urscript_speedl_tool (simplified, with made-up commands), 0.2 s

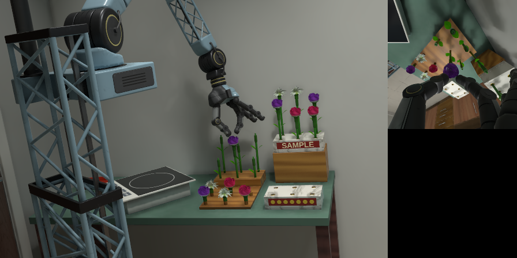R 92 432 1888, 15 97 -20, 90 -5 44, 15, tips 0 -20 176, 30 124 157, 0 18 178, -30 124 157. Camera 666, -3 21 98, 99 13 0

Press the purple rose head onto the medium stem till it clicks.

speedl(in_tool([-0.002, 0.002, 0.000, 0.00, 0.00, 0.00]), a=5)
rq_move(238)
set_thumb([0.000, 0.009, 0.009])
set_index([0.000, 0.015, -0.010])
set_middle([0.000, 0.005, 0.013])
set_ring([0.000, 0.015, -0.010])
